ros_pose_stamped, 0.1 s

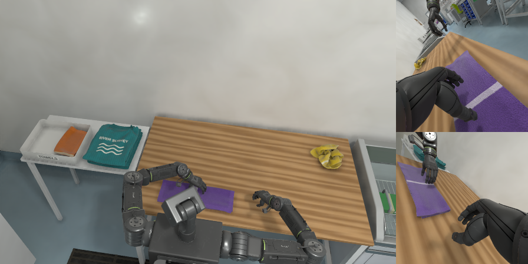R 467 -335 128, 10 26 -96, 84 49 22, 27, tips 12 20 104, 17 59 105, 3 59 105, -10 60 102, -23 61 92. L 533 -2 53, 0 -3 -100, 2 100 -3, 66, tips 13 0 105, 18 -78 106, 3 -79 106, -11 -79 102, -23 -78 91. Base. Camera -530 -106 1651, 69 7 -72, 14 -99 3
right_pose: {position: {x: 0.4670, y: -0.3348, z: 0.1279}, orientation: {x: -0.486, y: -0.863, z: -0.138, w: 0.021}}
right_gripper: {position: 0.0267}
right_thumb: {thumb_x: 0.0124, thumb_y: 0.0198, thumb_z: 0.1045}
right_index: {index_x: 0.0174, index_y: 0.0591, index_z: 0.1055}
right_middle: {middle_x: 0.0031, middle_y: 0.0591, middle_z: 0.1052}
right_ring: {ring_x: -0.0104, ring_y: 0.0595, ring_z: 0.1023}
right_little: {little_x: -0.0231, little_y: 0.0611, little_z: 0.0916}
left_pose: {position: {x: 0.5326, y: -0.0019, z: 0.0529}, orientation: {x: -0.011, y: -1.000, z: 0.013, w: 0.001}}
left_gripper: {position: 0.0663}
left_thumb: {thumb_x: 0.0125, thumb_y: 0.0002, thumb_z: 0.1047}
left_index: {index_x: 0.0179, index_y: -0.0783, index_z: 0.1055}
left_middle: {middle_x: 0.0034, middle_y: -0.0790, middle_z: 0.1056}
left_ring: {ring_x: -0.0107, ring_y: -0.0792, ring_z: 0.1023}
left_little: {little_x: -0.0231, little_y: -0.0779, little_z: 0.0907}
base: {forward: 0.0000, left: 0.0000, turn_left: 0.000}

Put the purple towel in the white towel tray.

right_pose: {position: {x: 0.4670, y: -0.3350, z: 0.1280}, orientation: {x: -0.486, y: -0.863, z: -0.138, w: 0.021}}
right_thumb: {thumb_x: 0.0125, thumb_y: 0.0194, thumb_z: 0.1044}
right_index: {index_x: 0.0175, index_y: 0.0594, index_z: 0.1051}
right_middle: {middle_x: 0.0033, middle_y: 0.0599, middle_z: 0.1047}
right_ring: {ring_x: -0.0100, ring_y: 0.0595, ring_z: 0.1026}
right_little: {little_x: -0.0239, little_y: 0.0603, little_z: 0.0922}
left_pose: {position: {x: 0.5314, y: 0.0002, z: 0.0314}, orientation: {x: -0.009, y: -1.000, z: 0.012, w: 0.001}}
left_thumb: {thumb_x: 0.0126, thumb_y: 0.0002, thumb_z: 0.1047}
left_middle: {middle_x: 0.0034, middle_y: -0.0791, middle_z: 0.1056}
left_ring: {ring_x: -0.0107, ring_y: -0.0794, ring_z: 0.1023}
left_little: {little_x: -0.0234, little_y: -0.0798, little_z: 0.0898}
base: {forward: -0.0001, left: 0.0000, turn_left: 0.000}
